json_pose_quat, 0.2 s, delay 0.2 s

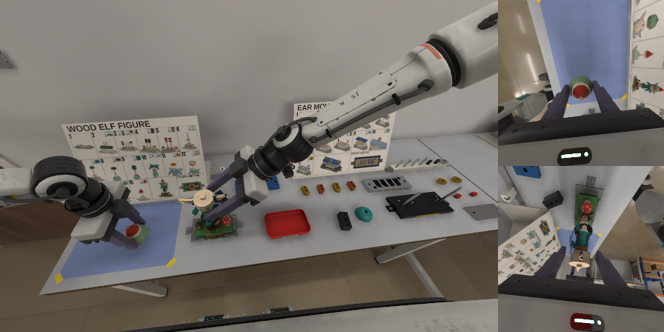R 382 71 927, -2 71 -70, -100 -3 0, 75. L 353 303 829, -1 0 -100, 100 4 -1, 58. Base. Head -5 48. Camera 149 -7 1316, 67 -6 -74, -9 -100 0
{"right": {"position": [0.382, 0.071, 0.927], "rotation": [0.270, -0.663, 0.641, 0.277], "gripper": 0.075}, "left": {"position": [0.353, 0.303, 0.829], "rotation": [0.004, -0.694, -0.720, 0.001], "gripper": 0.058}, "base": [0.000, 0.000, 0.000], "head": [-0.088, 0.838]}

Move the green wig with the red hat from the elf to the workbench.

{"right": {"position": [0.382, 0.063, 0.931], "rotation": [0.171, -0.697, 0.673, 0.178]}, "left": {"position": [0.353, 0.302, 0.774], "rotation": [0.000, -0.694, -0.720, 0.000], "gripper": 0.048}}
